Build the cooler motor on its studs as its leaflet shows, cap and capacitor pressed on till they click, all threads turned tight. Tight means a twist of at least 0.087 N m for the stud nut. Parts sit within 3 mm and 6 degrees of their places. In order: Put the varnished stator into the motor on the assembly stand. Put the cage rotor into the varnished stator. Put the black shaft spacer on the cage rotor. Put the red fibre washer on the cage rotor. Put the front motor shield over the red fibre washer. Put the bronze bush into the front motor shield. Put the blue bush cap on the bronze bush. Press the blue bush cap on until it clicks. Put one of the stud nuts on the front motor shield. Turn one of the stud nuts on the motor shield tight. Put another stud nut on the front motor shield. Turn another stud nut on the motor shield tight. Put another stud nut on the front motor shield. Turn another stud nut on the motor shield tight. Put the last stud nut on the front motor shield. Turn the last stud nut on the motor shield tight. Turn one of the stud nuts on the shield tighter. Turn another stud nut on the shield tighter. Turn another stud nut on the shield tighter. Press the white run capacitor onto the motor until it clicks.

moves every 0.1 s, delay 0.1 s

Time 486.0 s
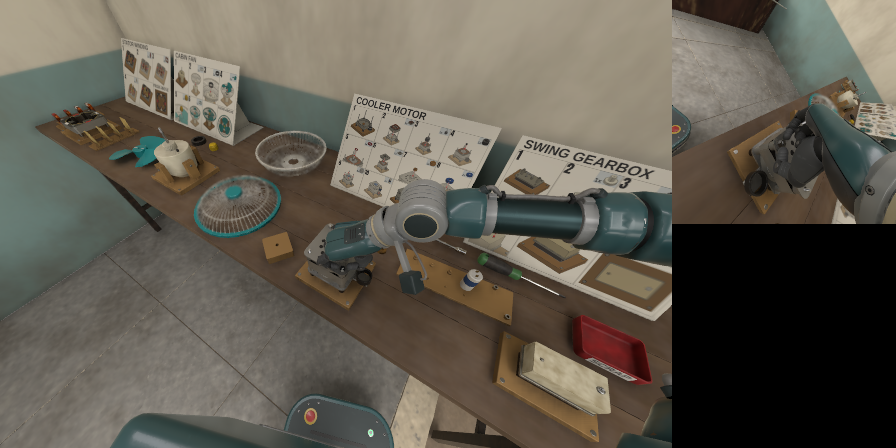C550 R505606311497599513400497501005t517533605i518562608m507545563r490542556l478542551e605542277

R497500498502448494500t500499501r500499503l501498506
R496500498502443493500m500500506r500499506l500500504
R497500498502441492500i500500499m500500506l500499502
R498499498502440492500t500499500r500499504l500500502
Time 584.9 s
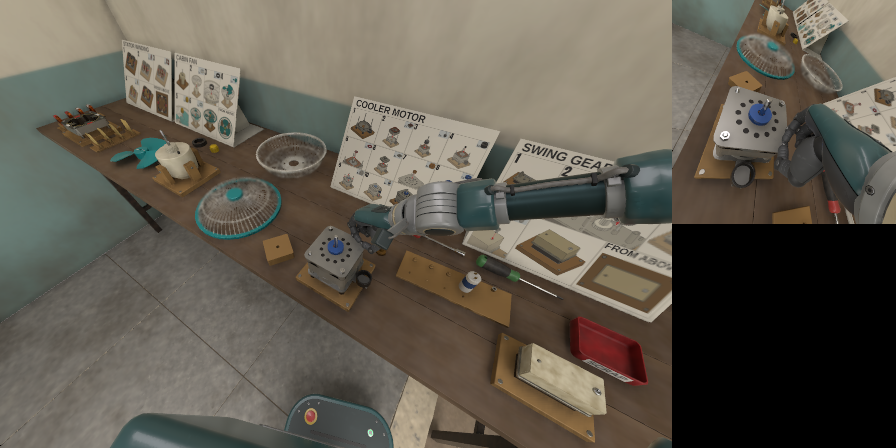C550 R517609327487599497442495581000t518536606i518557608m506545563r490542556l478542551e599519274

R500501496495541498500
R499501496494549497500
R499501497493553497500e471503529
R498501497493555497500
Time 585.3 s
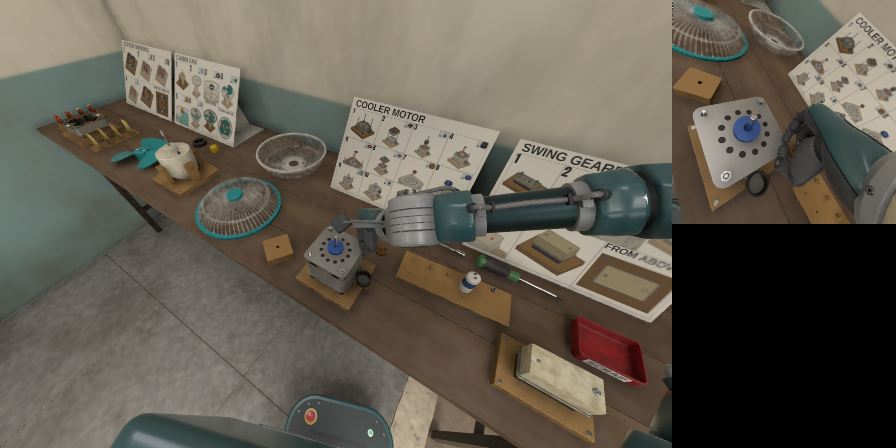C550 R517609327487599497500503600000t518536606i518557608m506545563r490542556l478542551e599529279

R498501497493554497500e457498531
R498501497495537498500
R498501497497515498500
R498501497499503499500
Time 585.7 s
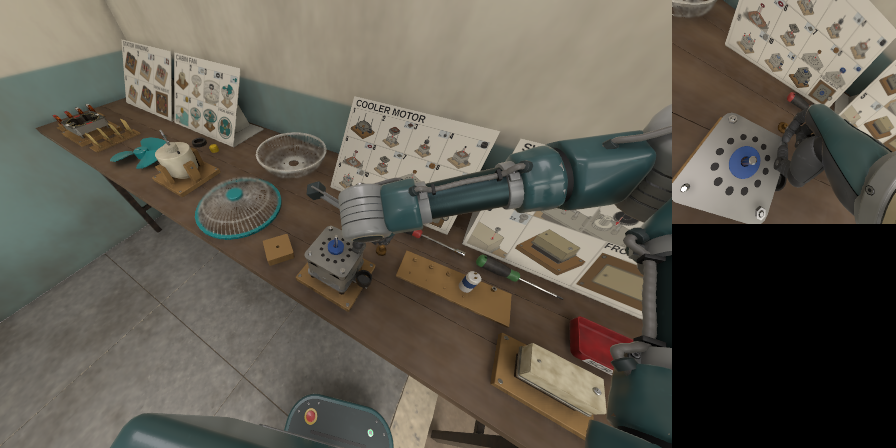C550 R517608327487599498559510580000t518536606i519556608m506545563r490542556l478542551e584528290

hold
hold
R498501498500496500500t500511494i502488493r500501500
R499502498500489500500t500505498i501495497
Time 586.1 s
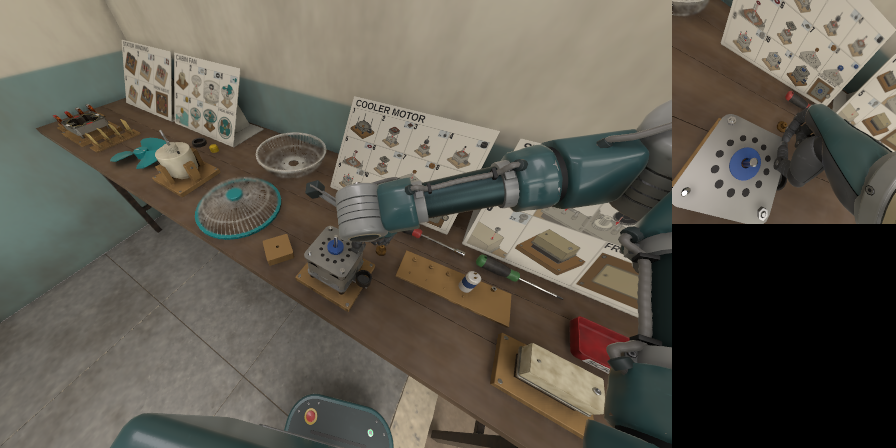C550 R517608327487599498559509580000t518536606i519556608m506545563r490542556l478542551e583528291

R498502499503471501500t500499500i499500500r500499500e523502486
R498502499505454501500t501498500i496501500r500499500
R500501499507445502500t501498500i499502500e541505468
R500501499508444502500t500497501i499502500
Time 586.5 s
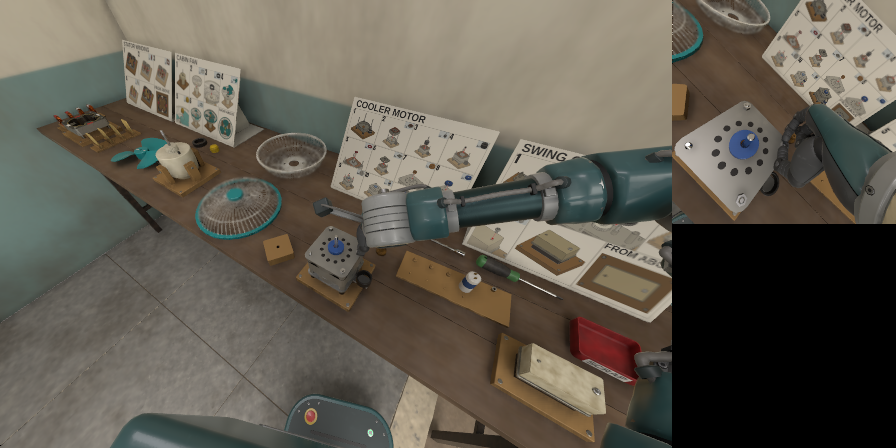C550 R517609327487599496516506599002t518534606i519558608m506545563r490542556l478542551e592529286

R499500498507448502500t500496500i499503500e526498473
R498500499506453502500t500498500i499503500
R498500499506461502500e495473492
R499500500505473501500t500501500
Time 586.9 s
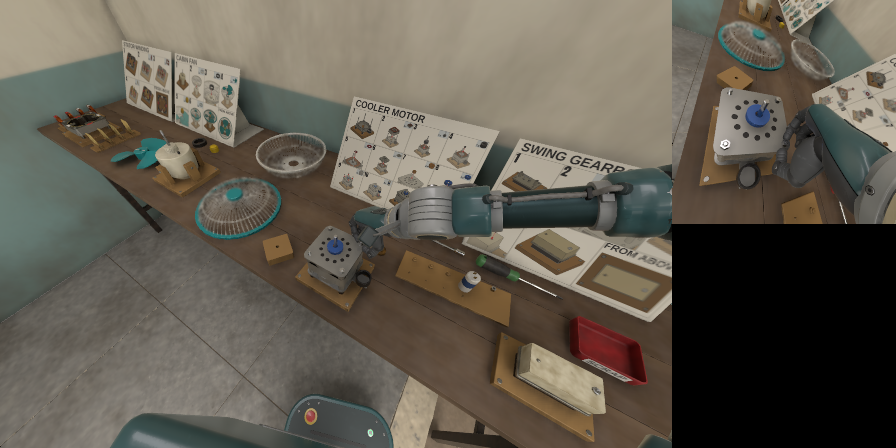C550 R517609327487599496447497584007t518531606i518561608m506545563r490542556l478542551e602527275

R499499501503481501500
R499499501502485501500m500500501r500500501l500500501e493490501
R499499502503486501500
R498501499503485501500m500499505r500499502l500499501
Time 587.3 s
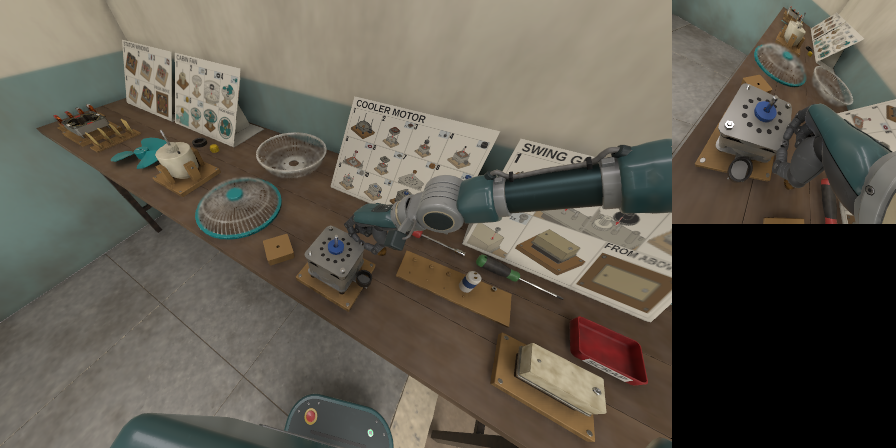C550 R517609327488599497425493566007t518532606i518562608m506545563r490542557l478542551e597516275

R499500499502485500500m500499507r500499506l501497503
R498499499502484500500m500499507l500499503e518543497
R497499499503476501500m500500505l500499502e515556499
R499500499505466501500m500500502r500500502l500500502e508564503
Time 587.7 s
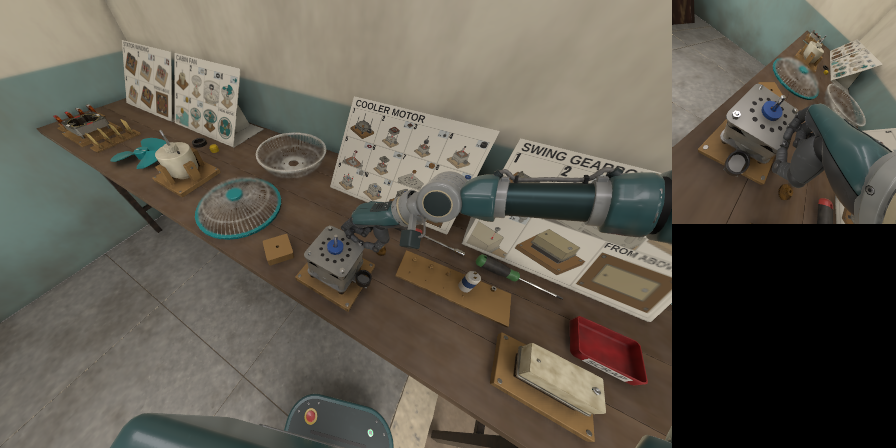C550 R517609327488599497414491550006t518532606i518562608m506543570r490541562l478540554e605532274

R499499499506460502500m500500502r500500502
R499499499507453502500m500500502l501500502
R497499499507447502500r500500502
R497500499507445502500l500500502e466514532
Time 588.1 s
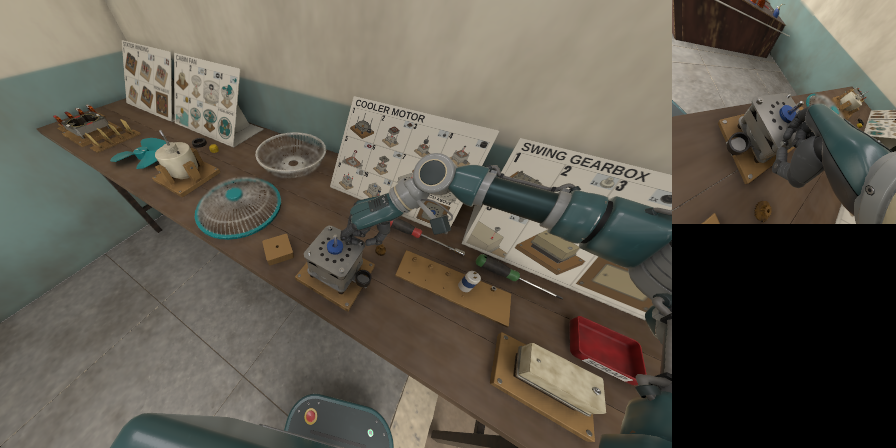C550 R517609327488599498402488485006t518532606i518562608m507543573r490541564l478540556e604553278

R497499499508444502500m500500501l500500502
R497499499508444502500r500500501e459500531
R498500498508444501500l500500501e457493529
R498500498508444500500l500500501e457488526
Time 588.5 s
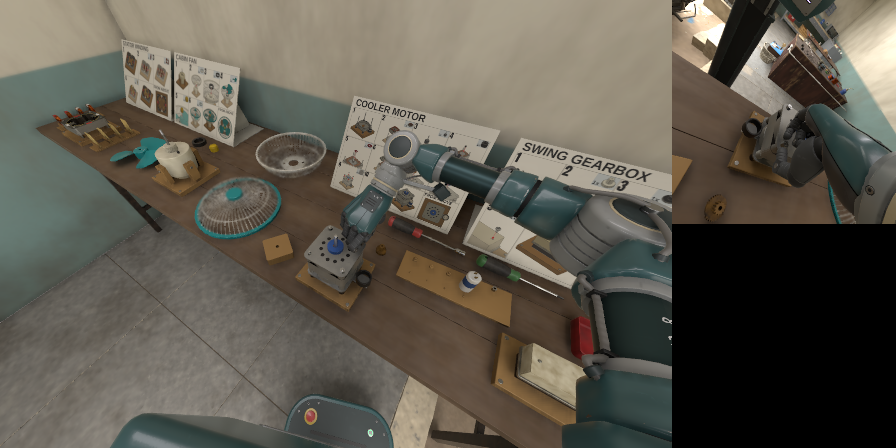C550 R516609327486599497444490418006t518532606i518562608m507543574r490541566l478540558e589557290

R498500498509444500500
R499501498509444500500e467482517
R500499499508450500500l501499501e474476511
R500499499505469499500
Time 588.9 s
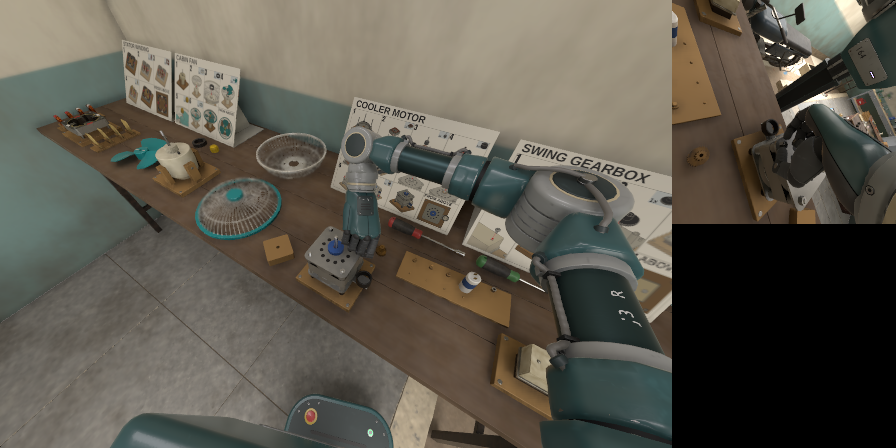C550 R516609326486599497522501402006t518532606i518562608m507543574r490541566l478540559e575553299

hold
hold
hold
Rt499503500i500497500
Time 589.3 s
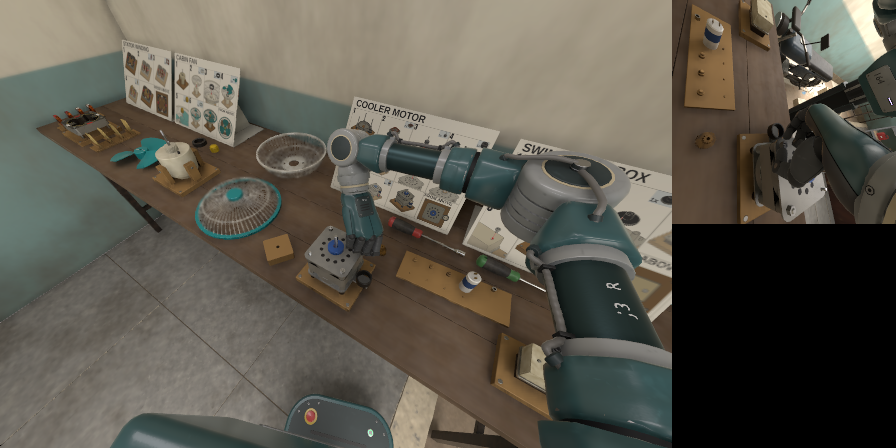C550 R516609326487599497539503408006t518532606i518562608m507543574r490540566l479539560e571549300

R498500499500501500500t499505500i500495500
R499500500499505500500i501495500
R499500500498511499500t500498500i501495500
R499500499497528499500i500495500
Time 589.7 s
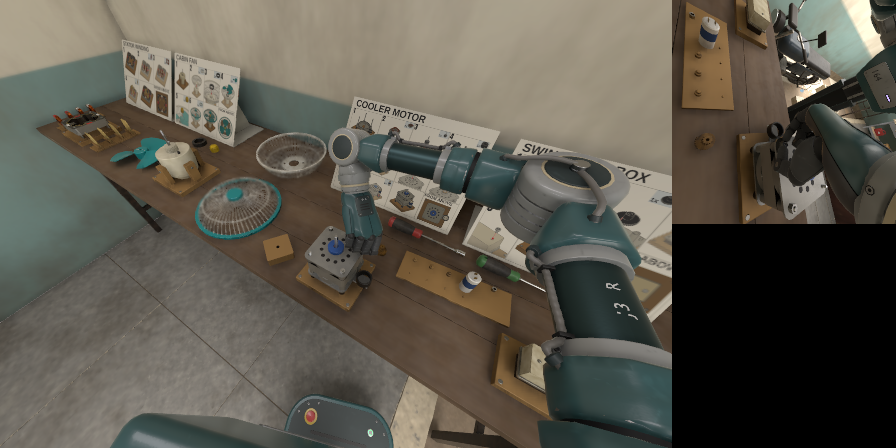C550 R516609326487599497534502406001t517535606i518558608m507543574r490540566l479539560e571549300

R499500499495545498500t501503498i501496497m500500499r500500499l500500499e522506492
R500499501493554498500t501509496i501493495m500500497r500500497l500500497
R500499502492555498500t502514493i503489492l501500497e534504483
R500500501492555499500m500500497r500500497
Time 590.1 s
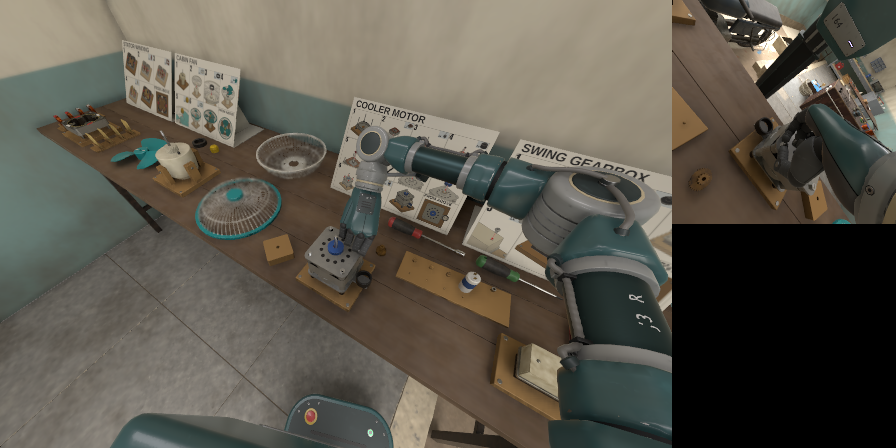C550 R516609326488599498480495402000t517534606i519556608m507543573r490540565l479539559e579552297

R500500501493556498500t502513494i503486492m500500497r500500497l501501497e541500474
R500500501493556498500m500500497
R501500500493555498500t502512494m500500497r499500497l500500498
R501500500493555499500i503486491m500500497r499500497l500500498e533485469
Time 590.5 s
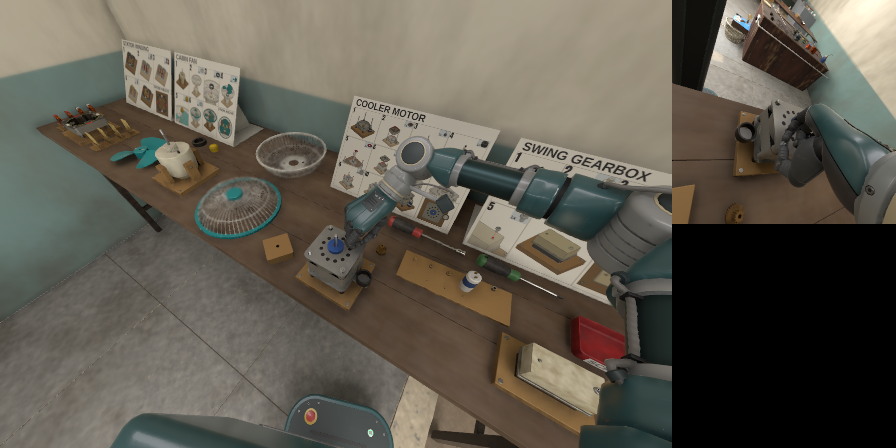C550 R516608327488599497410488457000t517535606i518557609m507543569r491540561l480540555e595551287

R501501500493554498500
R501501500494547499500m500500497r500501497l500501498e516470479
R501501499496538499500
R501501499496534498500
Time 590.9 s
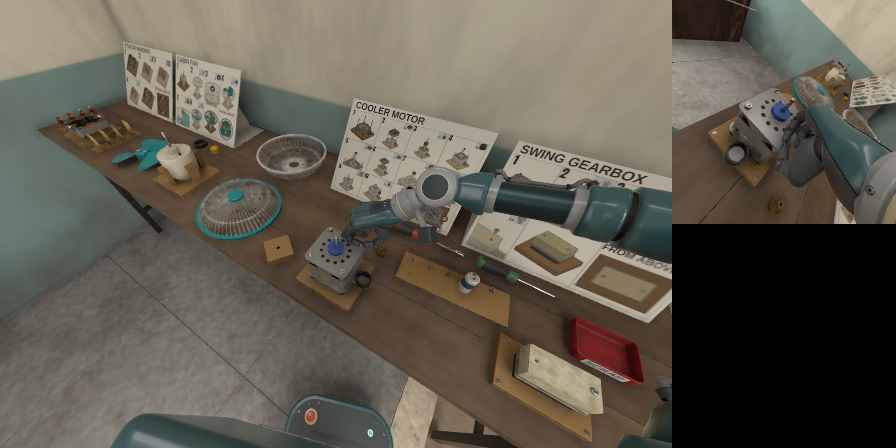C550 R517610327488599497403489522000t517536606i519557608m507543566r490540558l479540553e606543276

R500501499497528499500m500501498r500501499l500501499
R500501499498520499500e482457502
R500502499498515499500
R501502499498513499500m500501500r500501499l500501499e474461504
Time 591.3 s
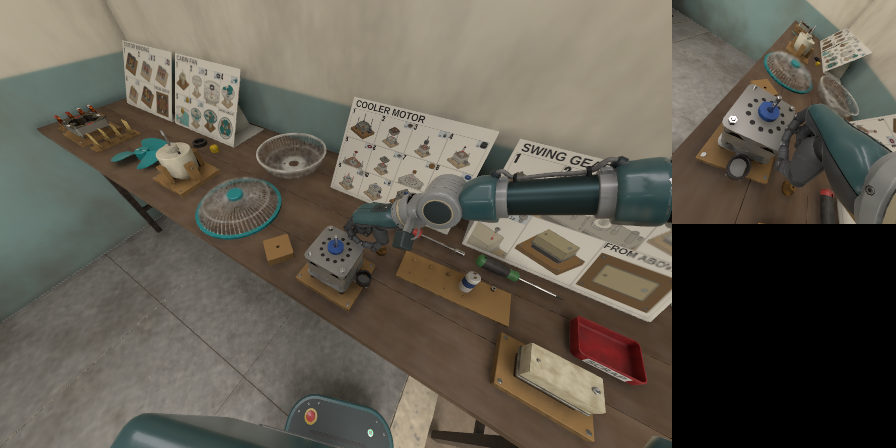C550 R517609328487599497422491561000t517535606i519557608m507544563r490542557l478541551e601524275

R501502497498513499500e482475502
R501502497498513498500e498497500
R501502497498513499500
R501501498498513499500
